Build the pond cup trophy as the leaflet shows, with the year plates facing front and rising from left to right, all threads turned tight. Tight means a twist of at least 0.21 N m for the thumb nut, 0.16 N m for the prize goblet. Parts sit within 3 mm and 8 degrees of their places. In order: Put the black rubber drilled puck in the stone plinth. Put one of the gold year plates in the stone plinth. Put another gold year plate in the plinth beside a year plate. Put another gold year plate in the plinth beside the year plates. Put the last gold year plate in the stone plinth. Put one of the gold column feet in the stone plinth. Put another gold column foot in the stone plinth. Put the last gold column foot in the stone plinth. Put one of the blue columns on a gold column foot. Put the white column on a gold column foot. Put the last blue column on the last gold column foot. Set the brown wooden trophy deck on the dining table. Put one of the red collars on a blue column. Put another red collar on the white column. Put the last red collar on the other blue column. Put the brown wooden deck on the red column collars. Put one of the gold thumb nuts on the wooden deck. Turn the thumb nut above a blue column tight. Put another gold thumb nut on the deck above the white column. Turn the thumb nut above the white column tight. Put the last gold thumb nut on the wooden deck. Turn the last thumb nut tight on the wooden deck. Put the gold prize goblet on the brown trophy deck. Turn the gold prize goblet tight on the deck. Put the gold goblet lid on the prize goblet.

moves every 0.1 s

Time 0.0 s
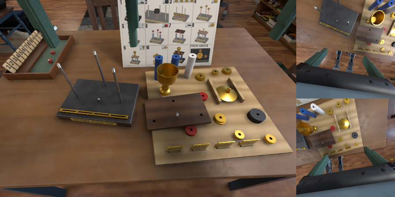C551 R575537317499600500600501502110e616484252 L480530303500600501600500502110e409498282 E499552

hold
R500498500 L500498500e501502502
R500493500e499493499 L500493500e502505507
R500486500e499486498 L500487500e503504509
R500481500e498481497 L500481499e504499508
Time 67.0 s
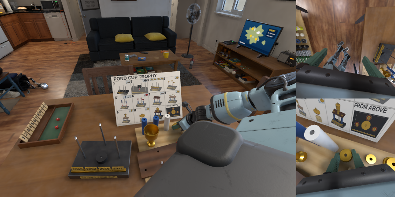C536 R540656395456579542570501572038e602557335 L413555224499600500508500600110e386523156 E454537

R500457499
R497449498
R493443497500500500500e520480482
R482444493500503500500
R468452486500506501500
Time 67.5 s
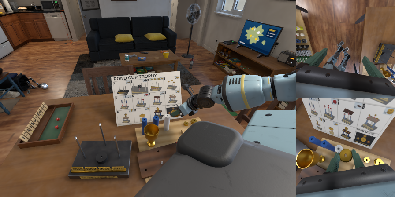C536 R535627393457579544572501569038e611546327 L413555224499600500508500600110e386523156 E454537

R456465481500509500500
R447478478500510500500
R443486477500511500500
R442489477500511500500
R442489476500512500500
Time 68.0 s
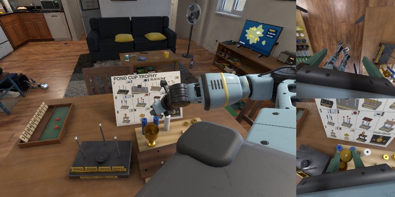C536 R506617380466580550584501554038e601552336 L413555224499600500508500600110e386523156 E454537

R443489475500512500500e447519531
R443489475500511500500e440516529
R443489476500511500500
R443491475500511499500
R443488475501511500500
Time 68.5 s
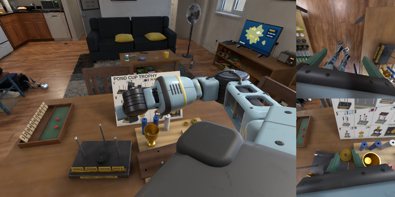C536 R479612368477580556593501538038e567562350 L413555224499600500508500600110e386523156 E454537

R443491475500512500500e423510505
R443495474500512500500e422508497
R442499474500511500500e423508489
R442505474500511500500e426509482
R444509475501511500500e431508476
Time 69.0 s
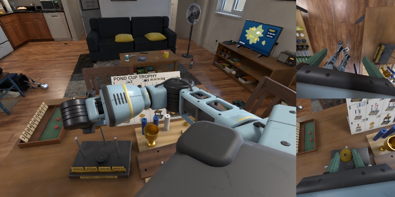C536 R448610355490580559599500516038e526567348 L413555224499600500508500600110e386523156 E454537

R447511475501510500500e437507470
R456510479500508500500e450505471
R469508485500505501500
R483506492500503501500
R493502498
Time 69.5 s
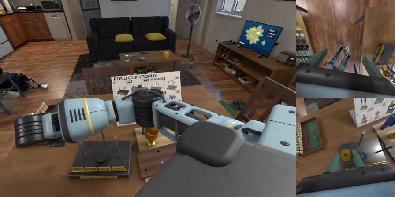C536 R427615345499579561600500502038e502570335 L413555224499600500508500600110e386523156 E454537

hold
hold
hold
R500502500
R500504500
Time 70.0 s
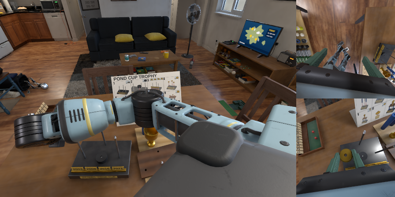C536 R427615346498579561600500502038e502570335 L413555224499600500508500600110e386523156 E454537

R500506499
R500508499
R500506500
R500504501500500500500
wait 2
R500503502
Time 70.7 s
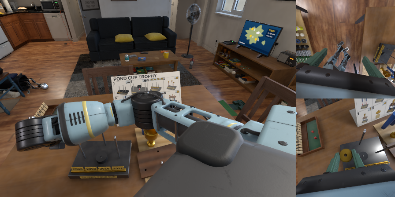C536 R427617345498579561600500502038e501571334 L413556224499600500508500600110e386523156 E454537

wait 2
R499503502
R499503501
R499503499
R500503499
R501503498
R502503499
